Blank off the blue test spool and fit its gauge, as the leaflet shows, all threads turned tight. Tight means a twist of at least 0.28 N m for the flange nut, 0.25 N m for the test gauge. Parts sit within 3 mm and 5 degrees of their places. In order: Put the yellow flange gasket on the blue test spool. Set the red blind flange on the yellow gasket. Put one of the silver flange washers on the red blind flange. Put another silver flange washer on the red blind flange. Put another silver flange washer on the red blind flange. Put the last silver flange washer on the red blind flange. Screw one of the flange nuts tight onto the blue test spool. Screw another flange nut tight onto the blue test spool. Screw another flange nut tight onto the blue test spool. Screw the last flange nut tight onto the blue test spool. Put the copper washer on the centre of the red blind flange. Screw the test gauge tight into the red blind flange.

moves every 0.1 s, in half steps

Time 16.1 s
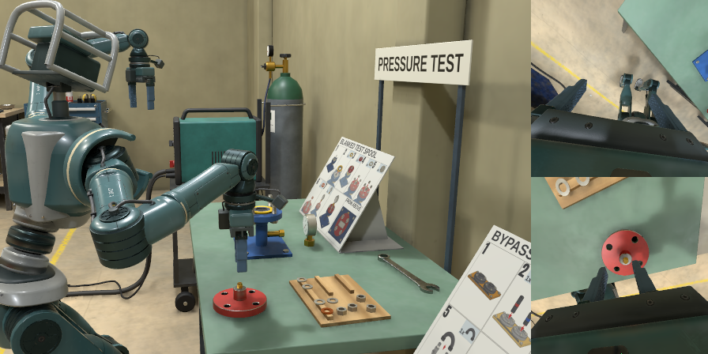C512 R488605508500600501513501401044e443569452 L399533677501600500566499425110e328498661

R501520476e473492489
R501506492e496494500
hold
hold
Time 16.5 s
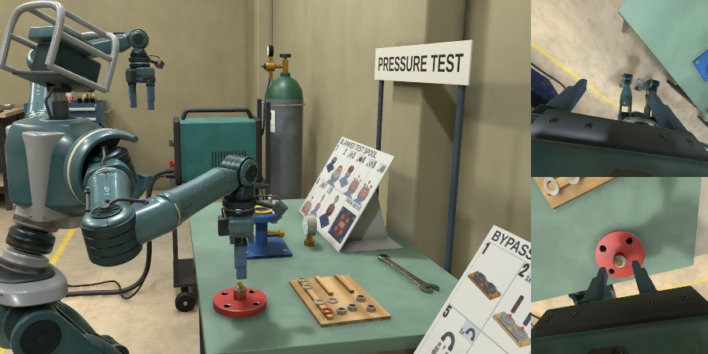C512 R488607506500600500513500401044e440567451 L399534677501600500566499425110e328498661

R498510500
R496522500
R496538500
R498546502
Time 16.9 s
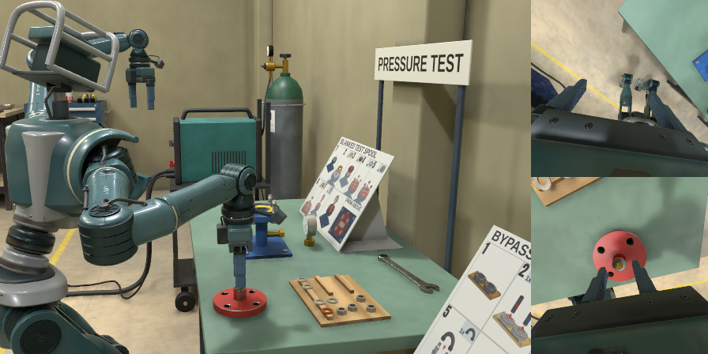C512 R488613506500600500512500401044e439567450 L399534677501600500566499425110e328498661

R500542500
R500534500e496504500
R500522500
R500514500
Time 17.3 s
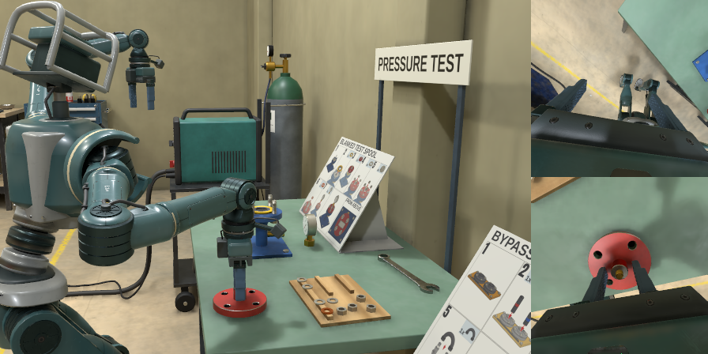C512 R487619506500600500513500401044e438567450 L399534677501600500566499425110e328498661

R500508500
R500506500
hold
hold
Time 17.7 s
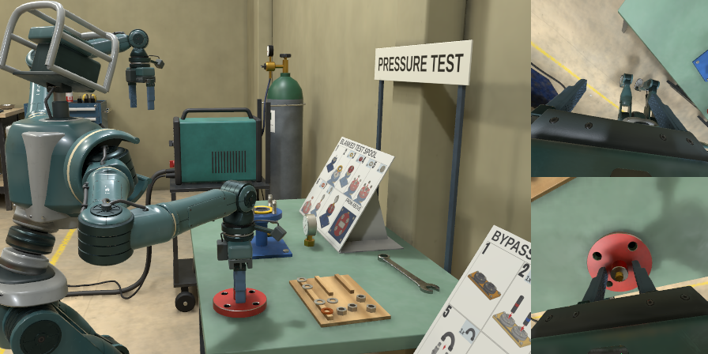C512 R487620506500600500513500401044e438567450 L399534677501600500566499425110e328498661

R500500500500500500474
hold
hold
hold
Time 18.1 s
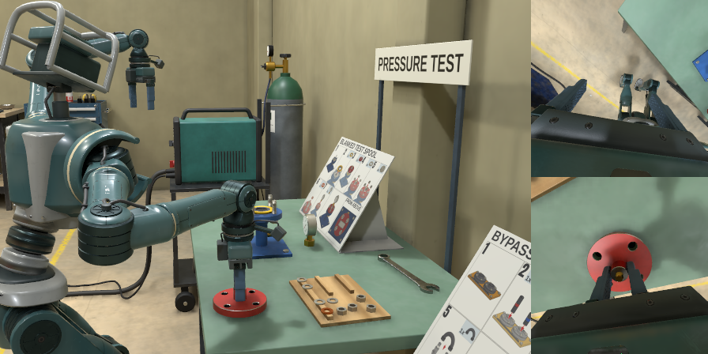C512 R487620506500600500513500401028e438567450 L399534677501600500566499425110e328498661

hold
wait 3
R500484500
R501466506
R503444528
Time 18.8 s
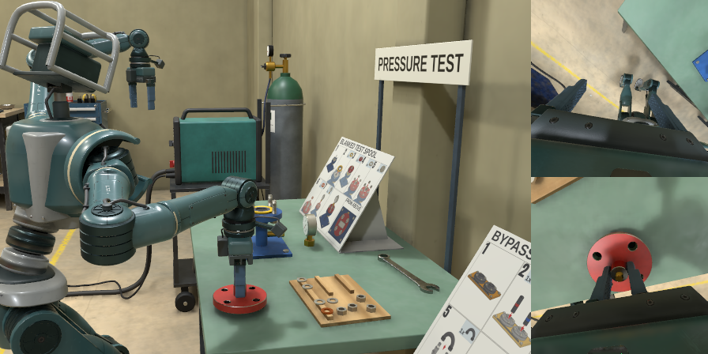C512 R488617507499600500512500401027e438567450 L400533677501600500566500425110e329498661

R506426553e556494517
R508428573e581486529
R511440584e592476539
R508448589e594468545
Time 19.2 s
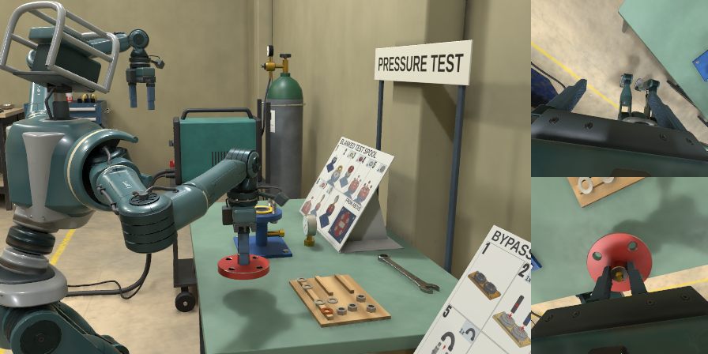C512 R490605522500600500512500401027e454563456 L400533677501600500566500425110e328498661

R510446592e592462555
R508448589
R510446592
R510448590
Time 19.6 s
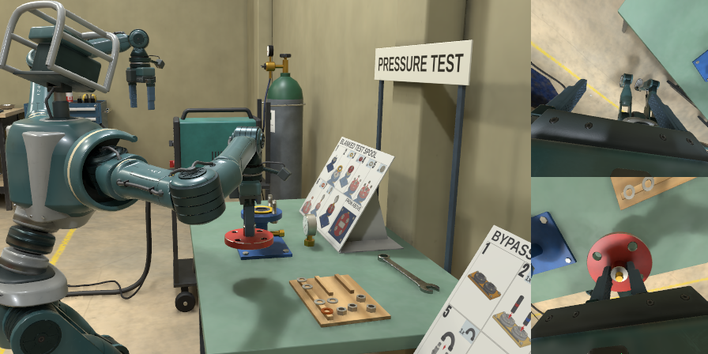C512 R492595542500600500512500401027e472555468 L400533677501600500566500425110e328498661

R508448589
R508448587
R510446590e549452582
R510450590e541454583
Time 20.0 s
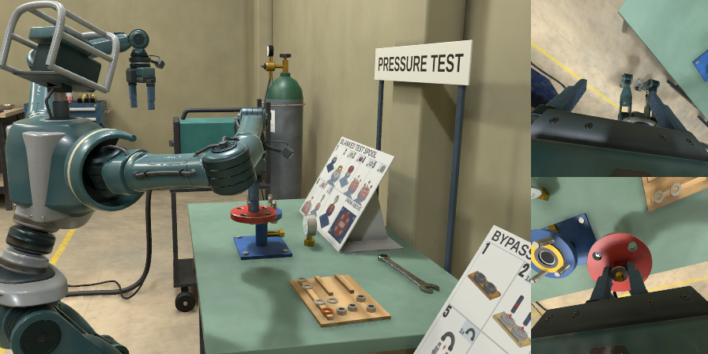C512 R494586560500600500512500401027e485546485 L400534677501600500566500425110e328498661

R508452591e534458586
R508460589e528464588
R509468584e521470581
R507480563e513480560
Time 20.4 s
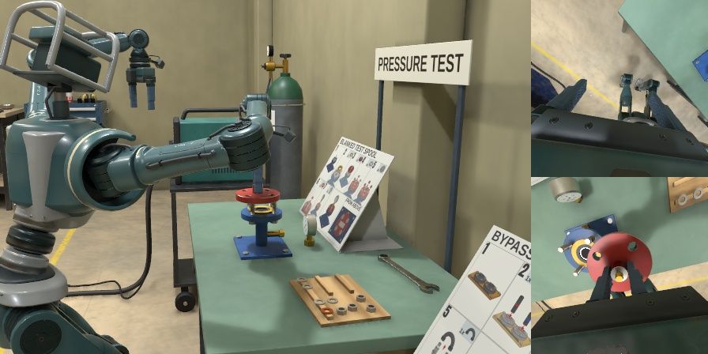C512 R497579579500600500512499401027e492539504 L400534678501600500566500425110e328498661

R504490539502498500500e506488537
R502492518e502494516
R499492506500500500500e501500506
Re500498500
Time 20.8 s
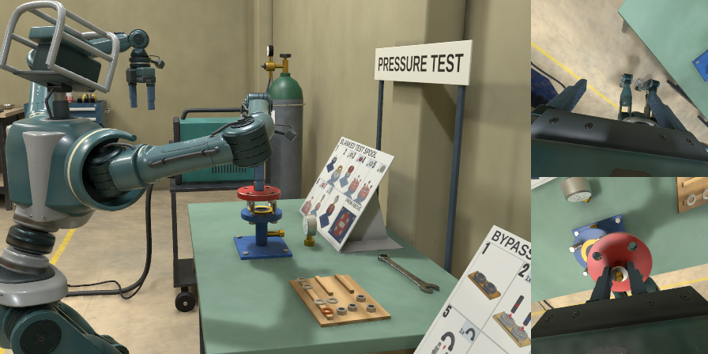C512 R497579582500600500513500401027e493538509 L400534677501600500566499425110e328498661

hold
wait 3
R498492498
R498490498
hold
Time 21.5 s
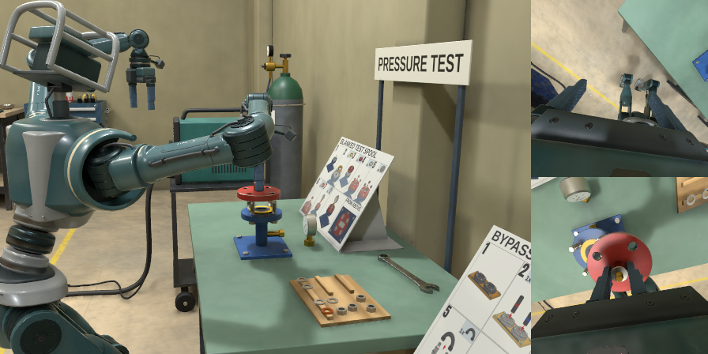C512 R497579582500600500513500401027e493538509 L400534677501600500566499425110e328498661

hold
hold
R500494514
R502494532
R502496551
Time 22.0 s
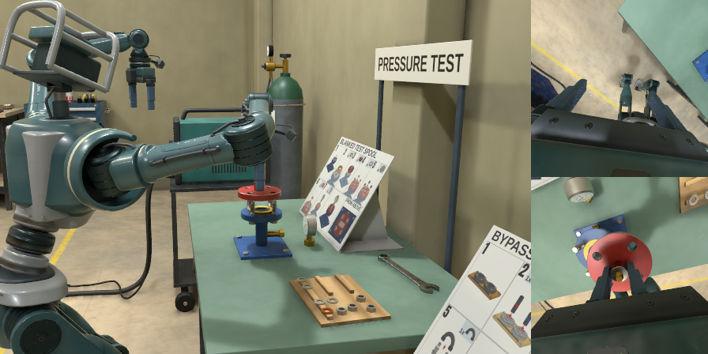C512 R497580585500600500513500401027e493537512 L400534677501600500566500425110e328498661

R503498561
R504498555
R503496541
R500496520
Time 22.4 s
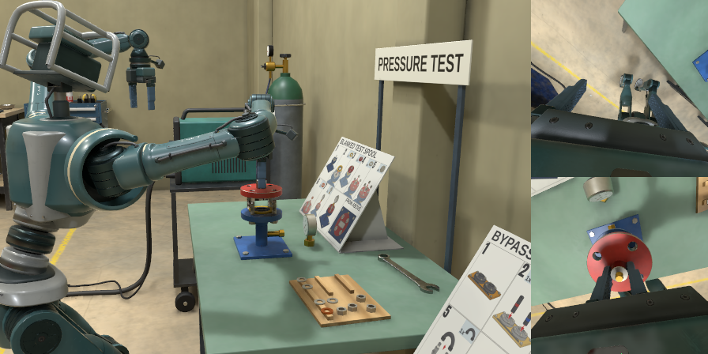C512 R499581596500600500513500401027e494537522 L400534678501600500566499425110e328498661

R499498506
R498500500
R498502498e498496496
R498502500e498498496
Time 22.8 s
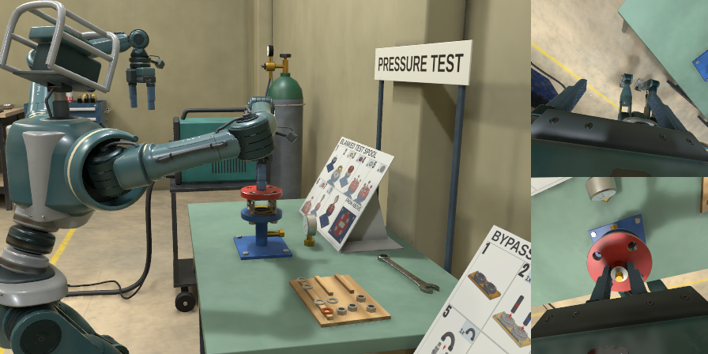C512 R499583597500600500513500401027e494537523 L400534678501600500566499425110e328498661

R500502500e500500498
R498502500e500502498
R498502498e500502498
R498500498e500502498
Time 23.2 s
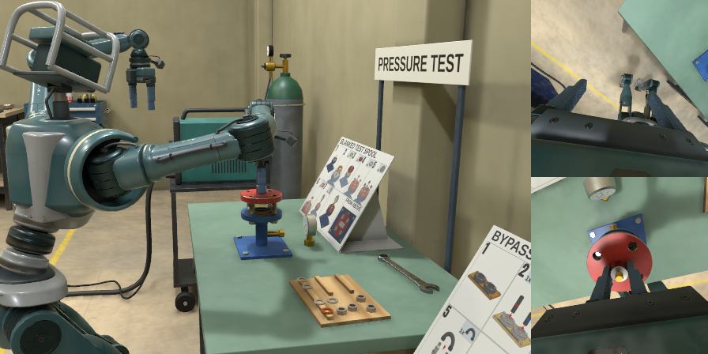C512 R499585597500600500513500401027e494538523 L400534678501600500566499425110e328498661

R500498500
hold
hold
hold
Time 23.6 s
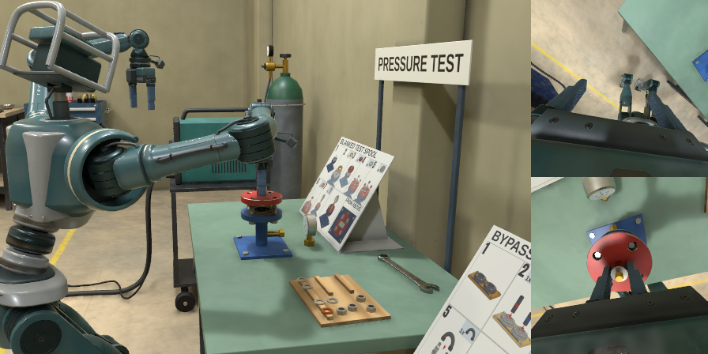C512 R499586597500600500513500401027e494538523 L400534678501600500566499425110e328498661

R498500500
R498512500
R498516500
R500510500
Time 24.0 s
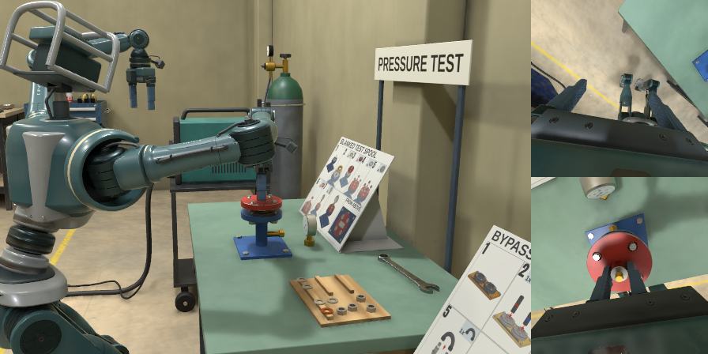C512 R499590597500600500513500401027e495540523 L400534678501600500566499425110e328498661

R500506500
R498504498
R498500500
R498506500500500500516
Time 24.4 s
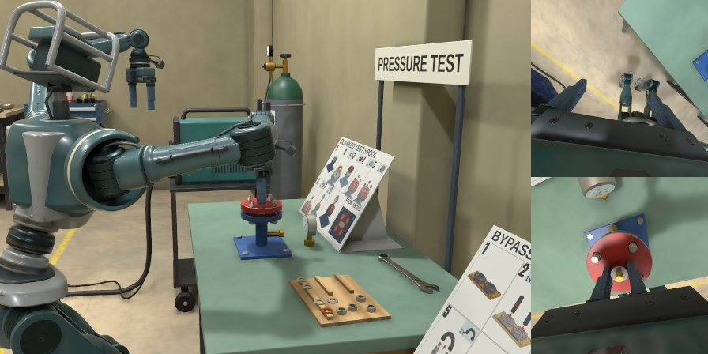C512 R499592597501600500513500401027e495541522 L399534677501600500566499425110e328498661

hold
hold
hold
R500498498
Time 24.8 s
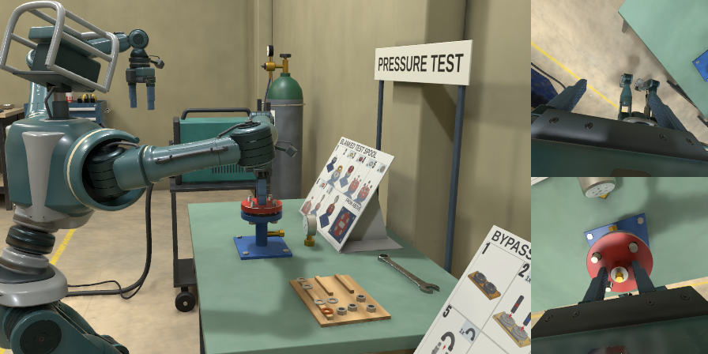C512 R499592597500600500513500401043e495541522 L399534677501600500566499425110e328498661

R500480498
R500456498500502500491
R503438488500510500500e493470491
R509434471500522500500
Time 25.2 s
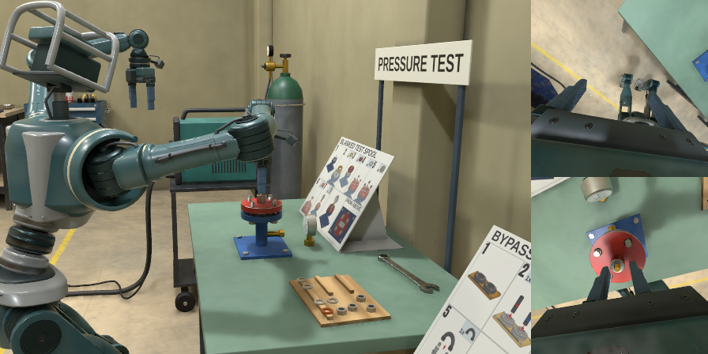C512 R499583595500600500508500400034e494538522 L399534678501600500566499425110e328498661

R523456440500534500500
R532490413500542500500
R538522394500544500500
R541540384500546502500
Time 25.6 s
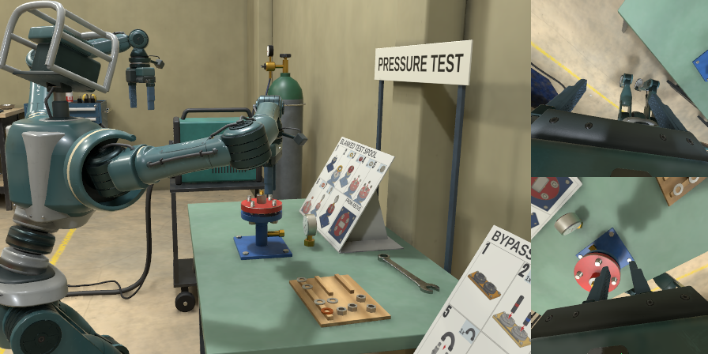C512 R506582576500600501478501403034e492539506 L399534677501600500566499425110e328498661

R544550380500546502500
R544556380498546500500
R544554382498544500500
R544554382500544500500
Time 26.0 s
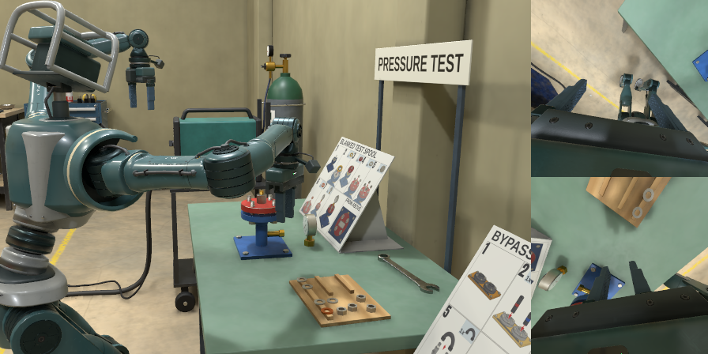C512 R515593551500600500447500415034e485548485 L399534677501600500566499425110e328498661

R544554382500544500500
R541554384498544500500
R538556394498544500500
R533556407500544500500
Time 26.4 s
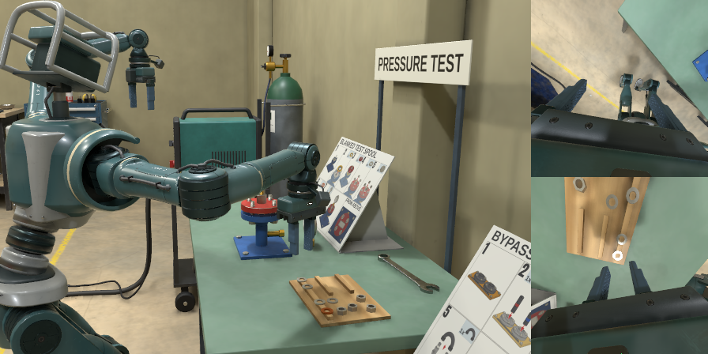C512 R522606527500600500422500437034e475555471 L399534677501600500566499425110e328498661

R523554438500536500500
R511544471500526498500
R503526492
R500510498500504500500
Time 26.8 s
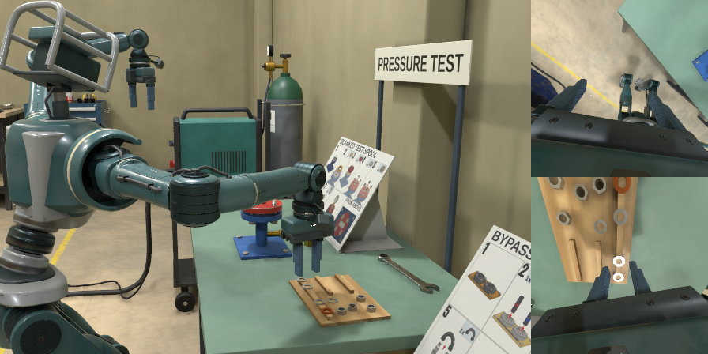C512 R524613521500600500413500450034e472556468 L399534677501600500566499425110e328498661

hold
hold
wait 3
R502500504
hold
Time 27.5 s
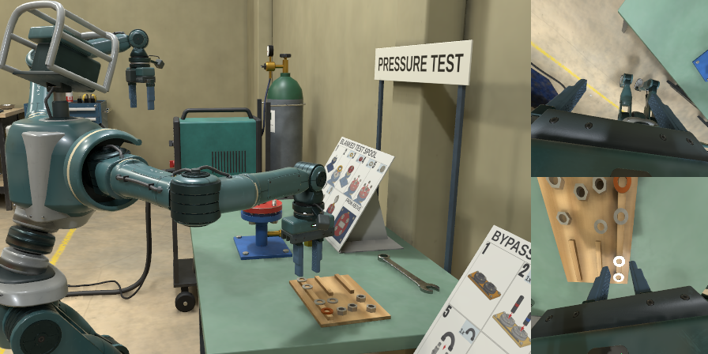C512 R525613521500600500413500450034e472556468 L399534677501600500566499425110e328498661

hold
hold
R498514498
R498530496
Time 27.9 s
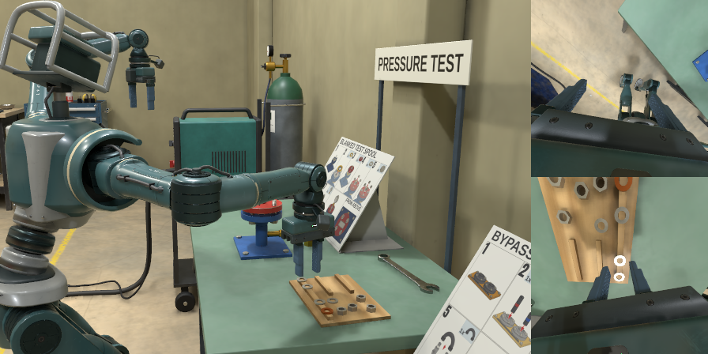C512 R525614521500600500413500450034e472556468 L399534677501600500566499425110e328498661

R500534496
R500530498
R500522500
R500516500500502500500
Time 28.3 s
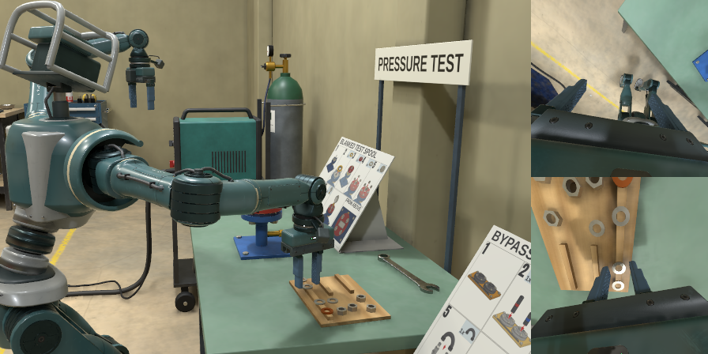C512 R525621521500600500413500450034e472557468 L399534677501600500566499425110e328498661

R500510500
hold
hold
R500500500500500500482
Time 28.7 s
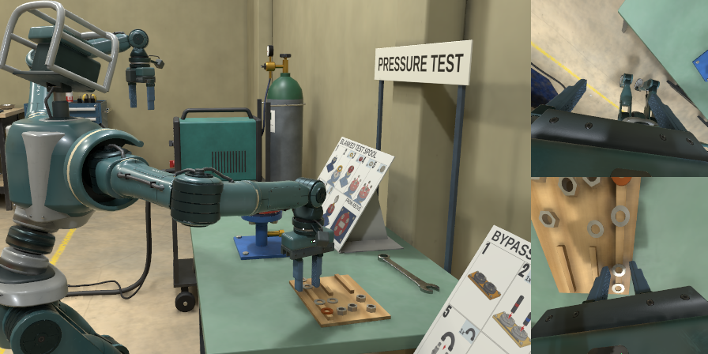C512 R525622521500600500413500451034e472557468 L399534677501600500566499425110e328498661

hold
hold
hold
hold
R500500502500500500494
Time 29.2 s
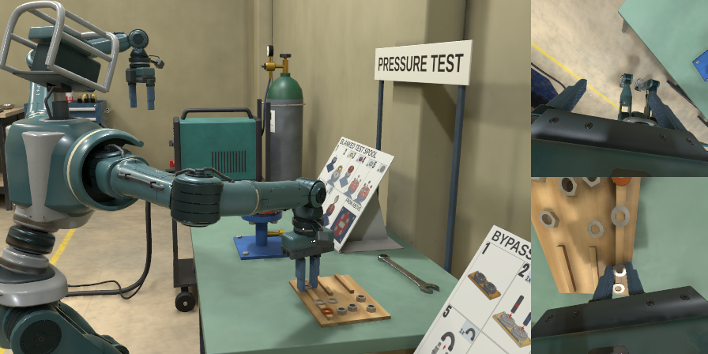C512 R525622521500600500413500451022e472557468 L399534677501600500566499425110e328498661

hold
R500500500
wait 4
R500502498
hold
hold
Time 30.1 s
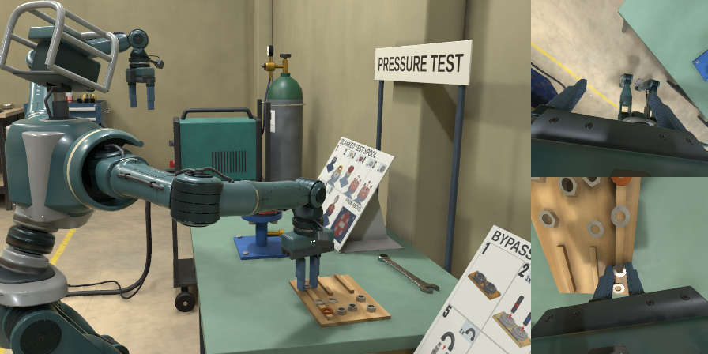C512 R525622521500600500413500451022e472557468 L399534677501600500566499425110e328498661

R500482502
R497460510
R490444539
R482440570
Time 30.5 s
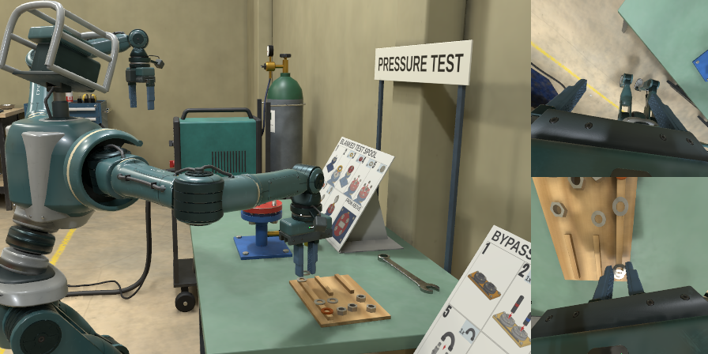C512 R523614526500600500413500451022e473556469 L399533677501600500566499425110e328498661

R477440596
R473440612
R471444617
R468446619e551470582
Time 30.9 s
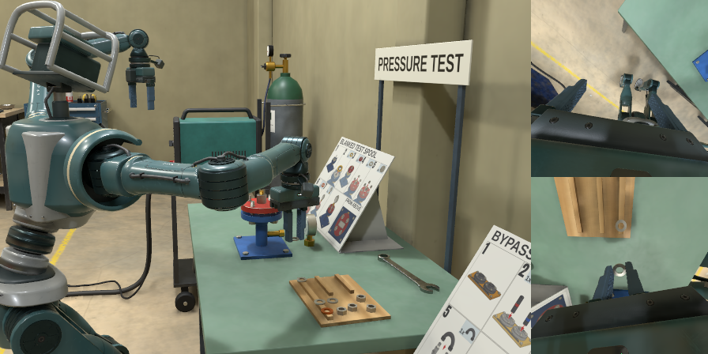C512 R518601549500600500413500451022e483553481 L399534677501600500566500425110e328498661

R468446619
R471446617
R471446617
R471446617
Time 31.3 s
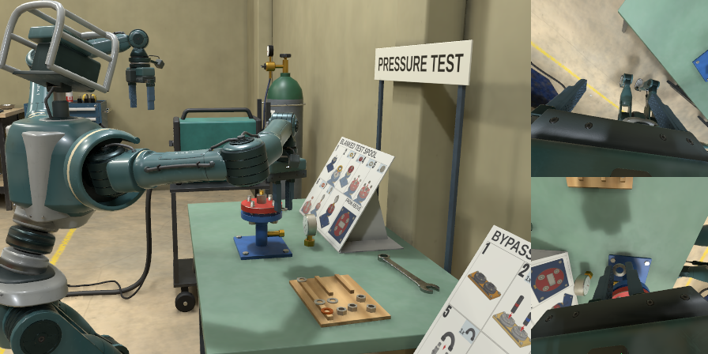C512 R512589574500600500413500451022e492546500 L399534677501600500566500425110e328498661

R468448619e518460609
R469456617
R473472612
R477494596
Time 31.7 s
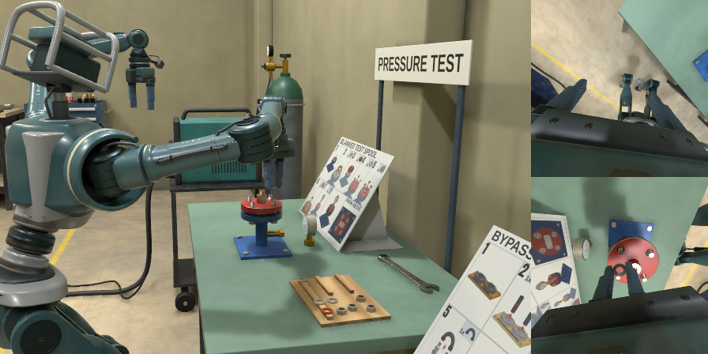C512 R506582599500600499413500451022e495539523 L399534677501600500566499425110e328498661

R485516565
R492528531502498500500
R499520510
R500508502
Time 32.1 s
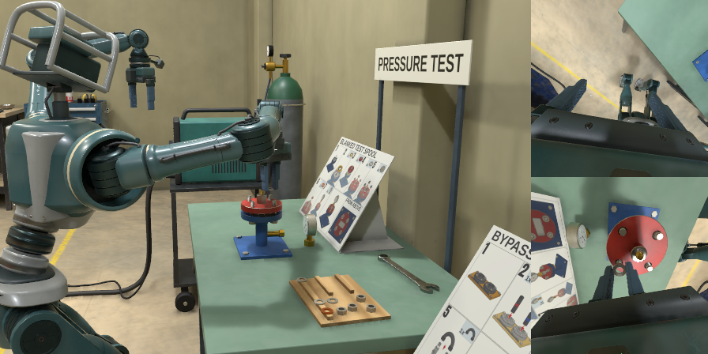C512 R505586605500600500413500451022e494540532 L399533677501600500566500425110e328498661

hold
hold
R502506500
R502512502
R500516502
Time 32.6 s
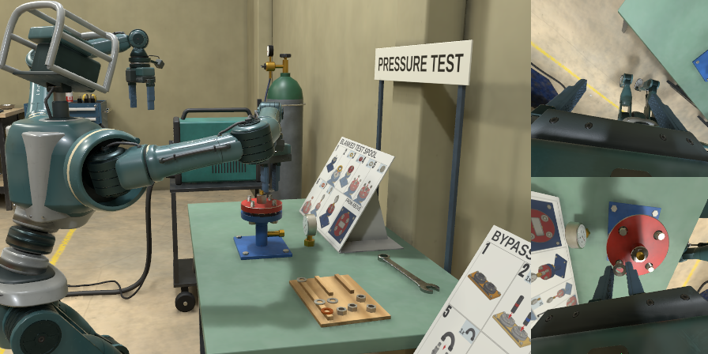C512 R505587605500600500413500451022e495541532 L399534677501600500566499425110e328498661

R500514502
R500512500
R502510500
R500508500
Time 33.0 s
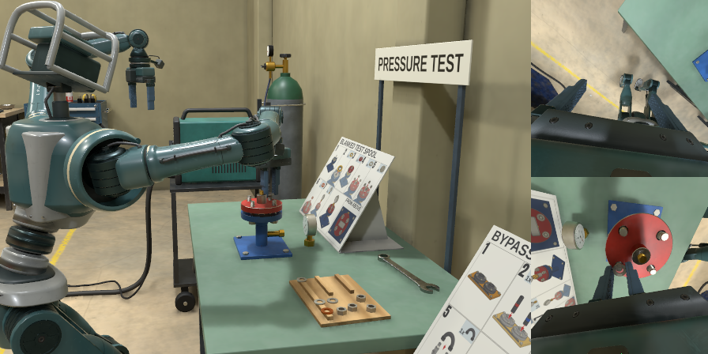C512 R505590606500600500413500451022e495542532 L399534677501600500566499425110e328498661

R500506500
R500504500
R500504500
hold
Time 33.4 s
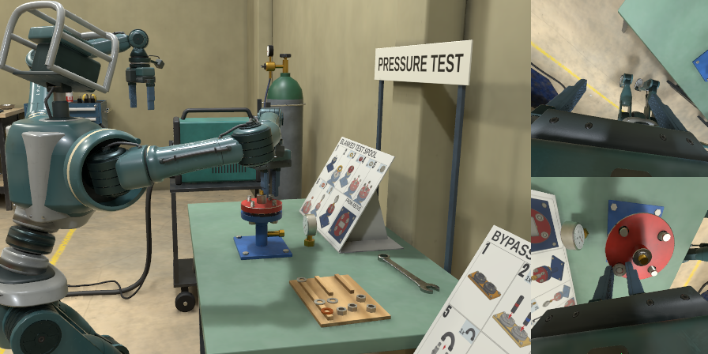C512 R505591606500600500413500451022e495542532 L399534677501600500566499425110e328498661

hold
hold
R500504500
R500510498
R500512498
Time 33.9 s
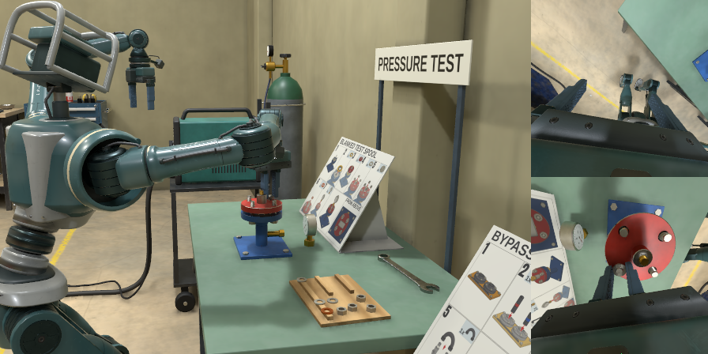C512 R505592606500600500413500451022e495543531 L399534677501600500566499425110e328498661

R500508500
R500504500
R500502500500500500510
R500502500500500500508
